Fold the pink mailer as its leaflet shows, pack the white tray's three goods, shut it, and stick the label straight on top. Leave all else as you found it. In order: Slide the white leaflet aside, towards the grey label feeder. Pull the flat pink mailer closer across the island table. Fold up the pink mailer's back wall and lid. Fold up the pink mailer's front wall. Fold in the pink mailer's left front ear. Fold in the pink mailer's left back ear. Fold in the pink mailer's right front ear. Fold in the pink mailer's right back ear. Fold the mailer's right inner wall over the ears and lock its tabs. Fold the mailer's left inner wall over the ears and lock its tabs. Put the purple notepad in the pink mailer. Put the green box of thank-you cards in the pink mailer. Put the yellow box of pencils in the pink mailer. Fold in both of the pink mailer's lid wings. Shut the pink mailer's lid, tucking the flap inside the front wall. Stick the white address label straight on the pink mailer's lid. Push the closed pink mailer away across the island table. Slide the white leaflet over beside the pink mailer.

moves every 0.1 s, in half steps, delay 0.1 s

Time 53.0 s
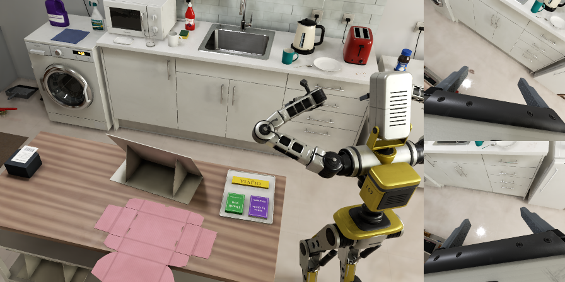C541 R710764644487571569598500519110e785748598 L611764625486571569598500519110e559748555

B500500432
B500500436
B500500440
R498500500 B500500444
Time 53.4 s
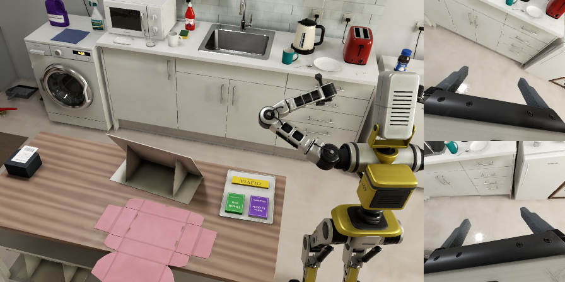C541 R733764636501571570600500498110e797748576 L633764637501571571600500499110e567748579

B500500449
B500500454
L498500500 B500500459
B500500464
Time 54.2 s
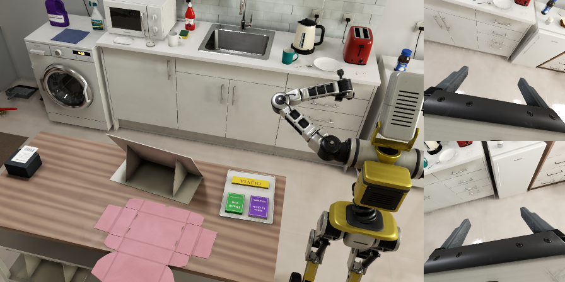C541 R759764620519571568596500474110e806748546 L663764646518571568597500474110e584748606

R498500502500498500500 B500500491
B502500497
B512500500
B527500501
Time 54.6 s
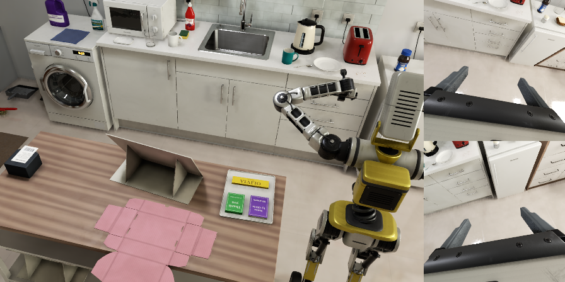C541 R762764618520571568596500472110e807748542 L666764646520571568596500471110e586749609

B542500501
B551500501
B553500500
B548500500
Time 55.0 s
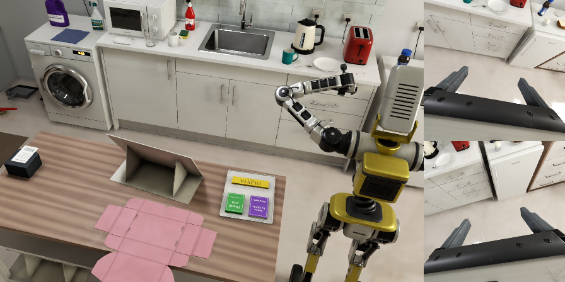C541 R766764633520571568596500472110e811748558 L670764661520571568596500472110e591749623

B536500500
B520500501
B506500502
B502500506
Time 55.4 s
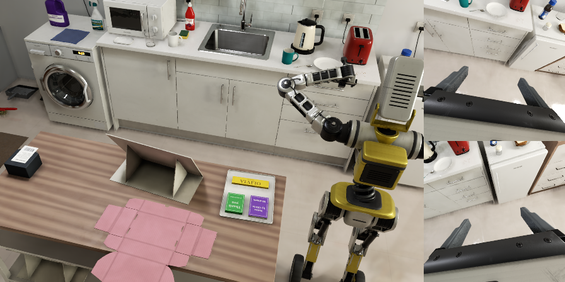C541 R771764649520571567596500472110e816748573 L675764678520571568596500472110e595749639

B506500512
B513500519
B519500526
R500500502 L498500502 B524501532
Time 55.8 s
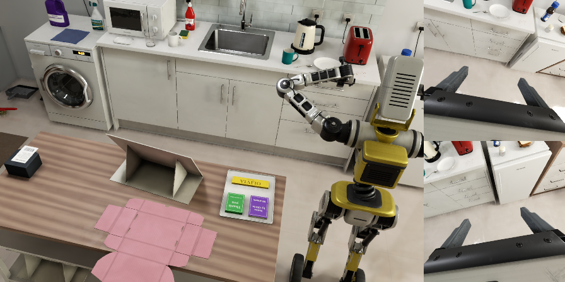C541 R768764654517571568597500475110e816748580 L671764679518571569597500475110e593748638

R498500502 B528501539
L498502502 B531501544
B534502550
B538502555
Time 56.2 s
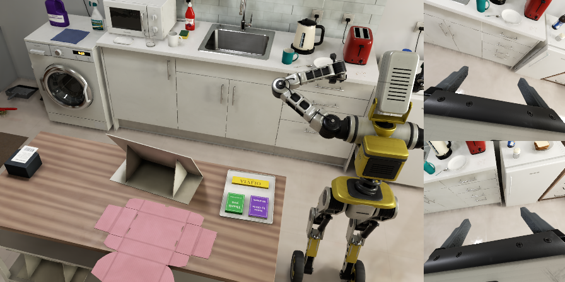C541 R759764673510571570599500486110e815748605 L660764687510571570599500486110e587749638

L498500500 B542502561
B545502565
R500500502 B548503569
B550504573
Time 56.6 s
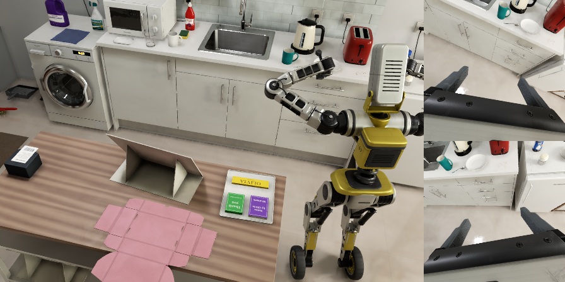C541 R741764700497571570600500504110e808748644 L640764696498571571600500503110e577749635

B553504577
L498500500500498500500 B555504579
R498500500 B556504582
B557505584
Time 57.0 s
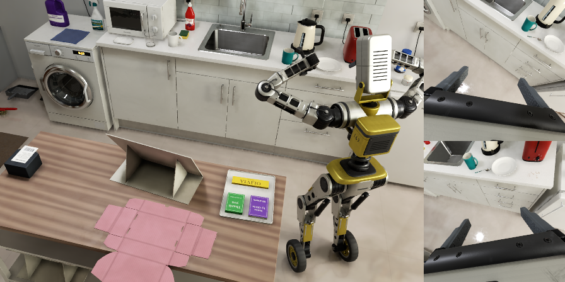C541 R710764730482571568597500526110e789748690 L614764704481571568596500526110e566749630

B559505585
B559505586
B559504586
B559504586
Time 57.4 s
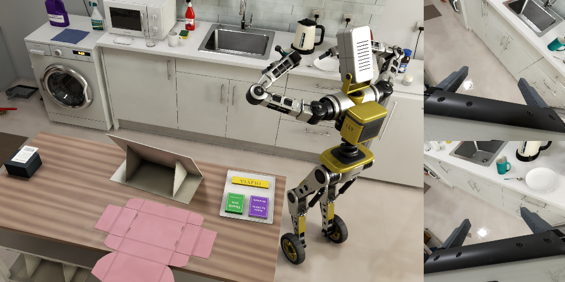C541 R669764754465571561587500550110e755748735 L583764704465571561587500550110e555748621

B559504585
L498502500 B558505584
B557505583
B555504581
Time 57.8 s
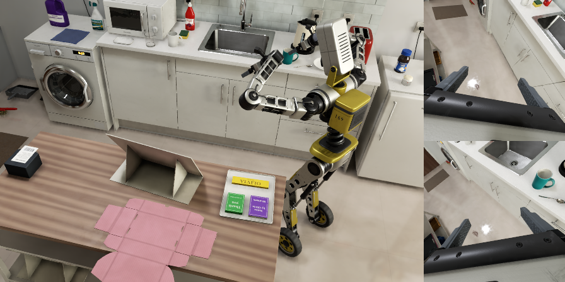C541 R624764767451571550572500570110e712748770 L553764697450571550571500570110e547749610

B553504578
B551503574
B549503570
L500500500 B546503566
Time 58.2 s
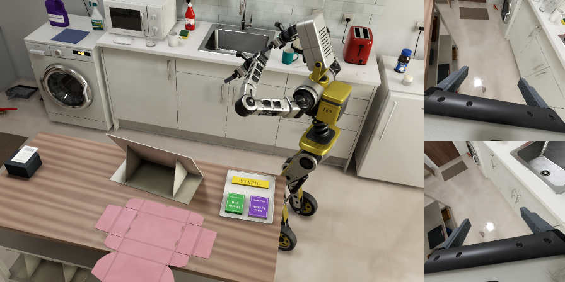C541 R580764769441571538553500585110e665748792 L527764684440571538553500585110e542749597

B543503562
B539502558
R502500500 B536501552
B532501546
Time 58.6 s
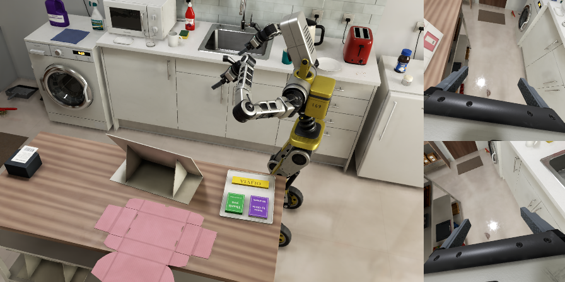C541 R546764762435571526537500593110e625748801 L509764669434571526536500593110e540749587

B528501540
B523501535
R502498500 L502498500 B519501528
L502498502 B515500522
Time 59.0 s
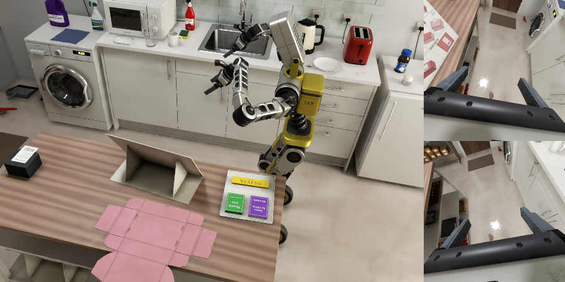C541 R524764755432571517525500597110e598748803 L499764658431571517524500597110e540749580

B511500515
R502500502 L500500502500502500500 B506500508
hold
hold
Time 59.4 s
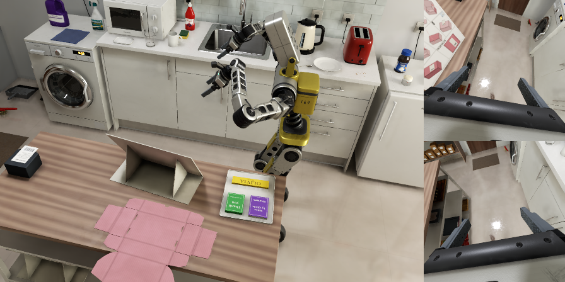C541 R516764752431571514520500598110e587748803 L495764654431571514520500598110e540749578

hold
R500500500
hold
hold
hold
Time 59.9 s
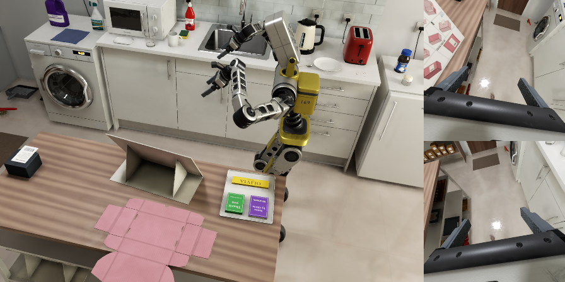C541 R516764752431571514520500598110e587748803 L496764654431571515521500598110e540749578

B503500501
B510500502
B518500504
B526500506
B533500509
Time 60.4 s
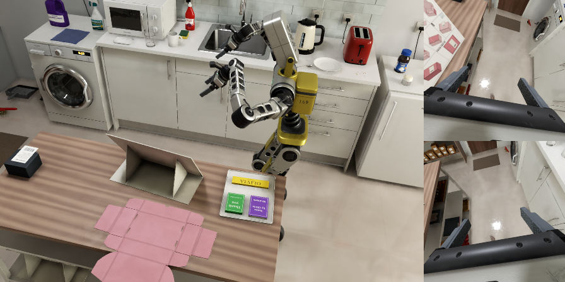C541 R512764752431571514519500598110e583748804 L492764654430570514520500598110e537749578

B540500510
B547501512
B552501513
B557501514
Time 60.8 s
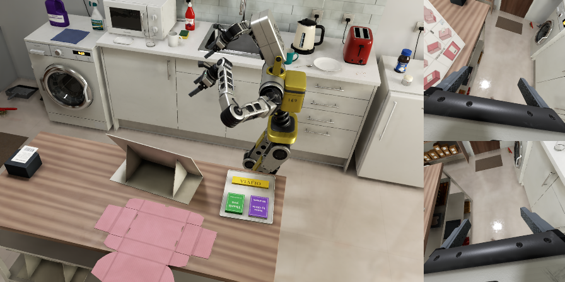C541 R494764752430571512517500599110e563748806 L477764653430570512517500599110e524749579

B562501515
B566501517
B569501518
B571501518
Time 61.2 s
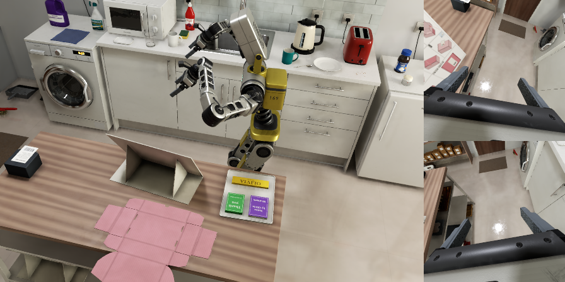C541 R465764751430571508512500599110e532748808 L453764652430571509513500599110e503749580

B572501518
B572501518
B572501518
B571501517
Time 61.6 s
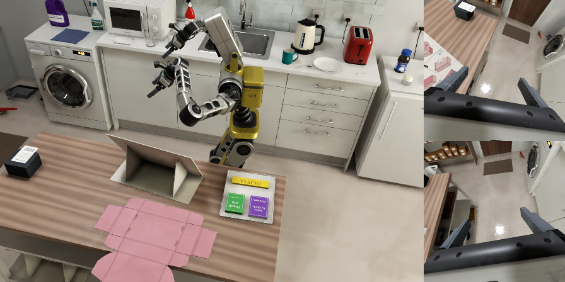C541 R431764748430571505507500600110e495748809 L424764648429571505507500600110e478749579

B569501517
B566501517
B562501516
B558501514
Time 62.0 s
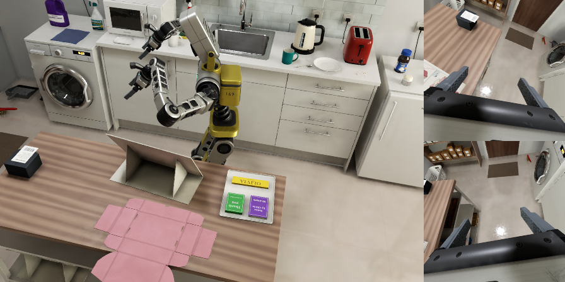C541 R398764744430571501501500600110e459748808 L396764644429571501502500600110e455749577

B553501513
B547501512
B540500510
B534500508
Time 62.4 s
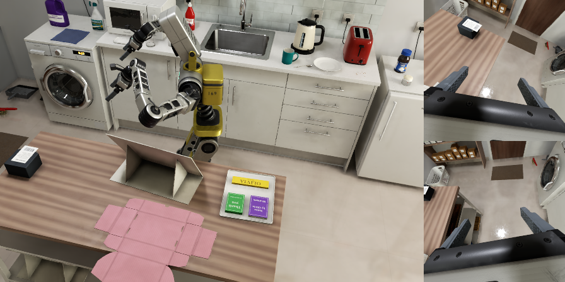C541 R373764739430571498497500600110e431748806 L375764639429571499498500600110e436749575

B527500507
B519500505
B511500503
B504500503
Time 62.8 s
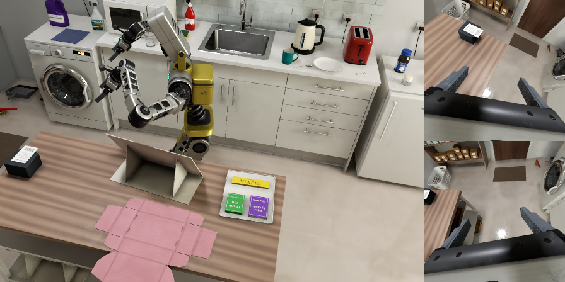C541 R360764736430571497495500600110e417748804 L364764636429571497496500600110e427749574

B500500512
B499500528
R500500498 L500500498 B500500544
R499500496 L501500496 B501500557
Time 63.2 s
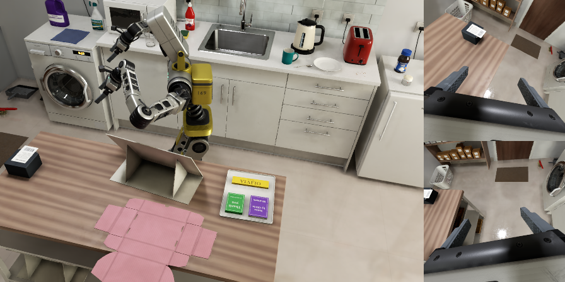C541 R358764732430571494491500600110e412748802 L366764632429571494492500600110e430749572

B501500565
B500500568
B500500564
B500500555
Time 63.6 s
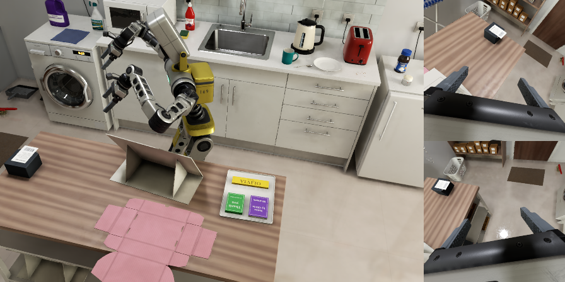C541 R352764710432571481473500596110e392748788 L379764613432571482474500597110e453749566

B500500542
B500500527
R500500502 L500500502
R499500504 L498500502 B500500502
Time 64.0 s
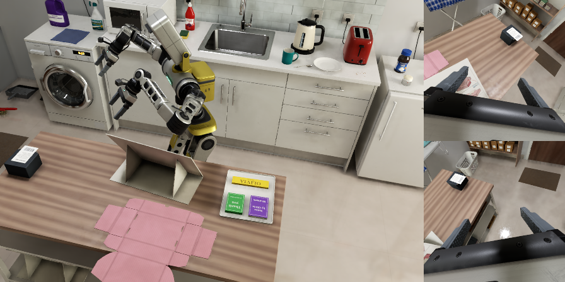C541 R351764693435571473461500592110e380748777 L390764601435571473461500592110e470749564

B500500501
B500500504
B500500506
B500500508
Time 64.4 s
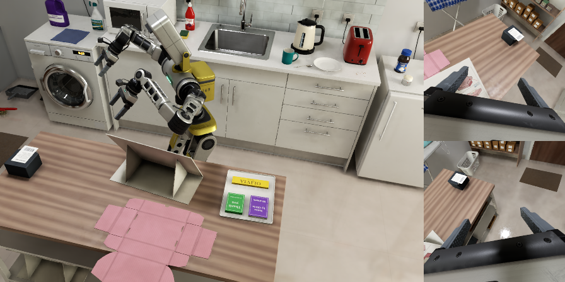C541 R351764693435571472460500592110e379748776 L390764601435571472461500592110e471749564

B500500510
B500500511
B500500512
B500500513
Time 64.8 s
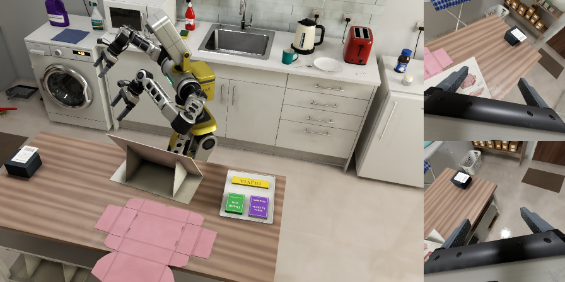C541 R351764690436571470458500591110e377748774 L393764599436571470458500591110e474749564

B500500515
B500500516
B500500516
B500500517
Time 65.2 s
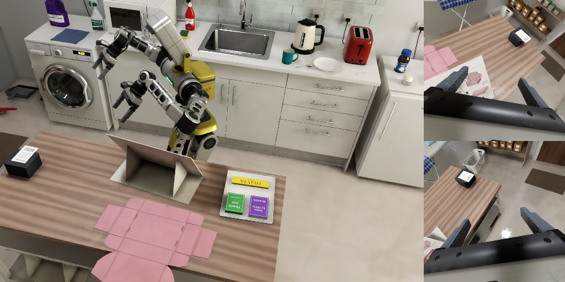C541 R351764684438571467454500589110e374748769 L397764595437571468454500589110e479749565

B500500517
B500500518
B500500518
B500500518
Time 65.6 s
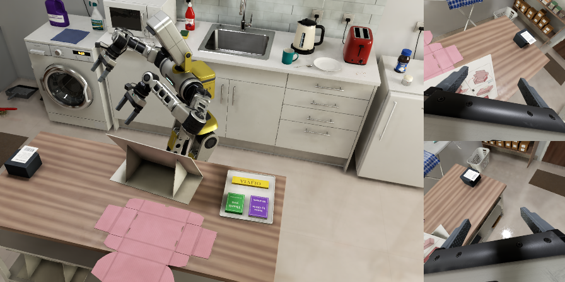C541 R351764678439571464449500586110e370748764 L402764591439571464450500586110e486749565

B500500517
B500500517
B500500517
B500500516
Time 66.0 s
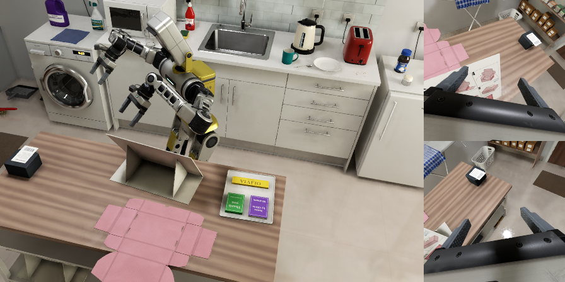C541 R352764672441571461445500583110e366748759 L407764588441571461445500584110e493749566

B500500515
B500500514
B500500513
B500500512
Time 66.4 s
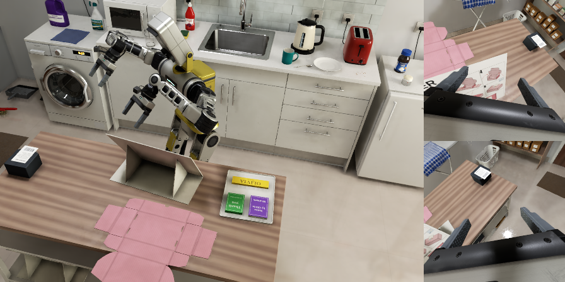C541 R353764666443571459441500581110e363748754 L412764585443571459442500581110e498749567

B500500510
B500500509
B500500507
B500500506
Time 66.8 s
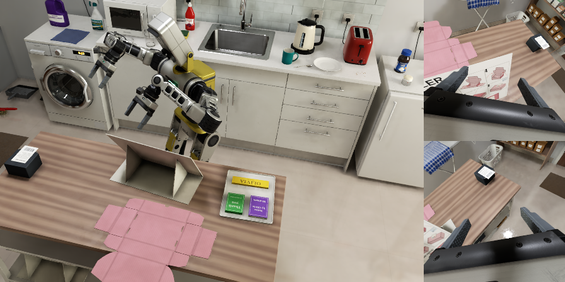C541 R354764662444571457439500579110e361748750 L415764583444571457439500579110e502749568

B500500504
hold
hold
B500500501
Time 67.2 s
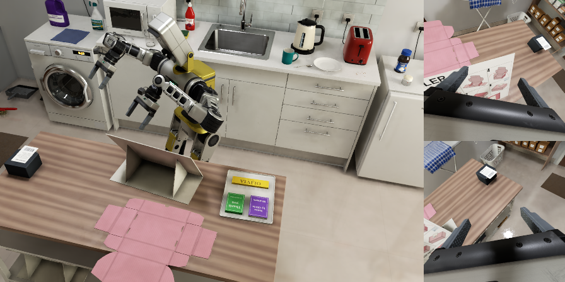C541 R355764661445571456438500578110e360748749 L417764582444571456438500578110e504749568

hold
B500500502
B500500502
B500500503
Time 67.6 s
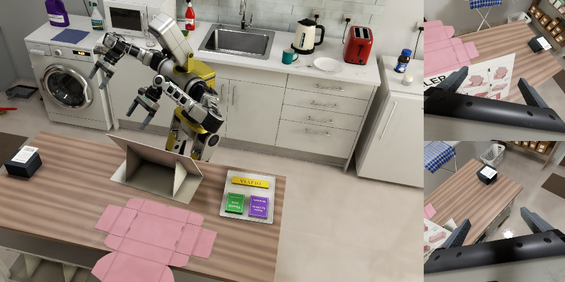C541 R355764660445571456437500578110e360748748 L417764582445571456438500578110e504749568

B500500504
B500500504
B500500504
B500500505
